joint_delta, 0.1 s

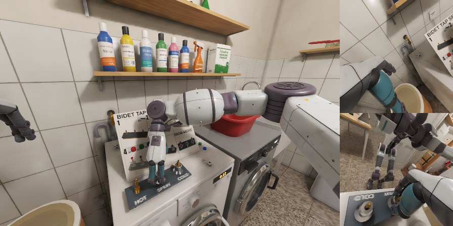R joints 145 47 -111 107 138 -84 -96, 590 -151 61, -1 -1 -100, -85 53 0, 24, tips 20 32 154, 30 76 155, 6 75 155. L joints 133 60 -64 125 -102 98 -119, 643 223 262, 0 0 -100, -100 0 0, 119, tips 22 14 152, 30 -130 154, 6 -130 154. Torso joints 290. Base. Head -25 18. Camera 260 -40 433, 86 -40 -32, -42 -91 0

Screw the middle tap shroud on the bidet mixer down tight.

R524569475555482660710485t502511497i500493498m500496498 L499500499501499500500500 T501 B500500500
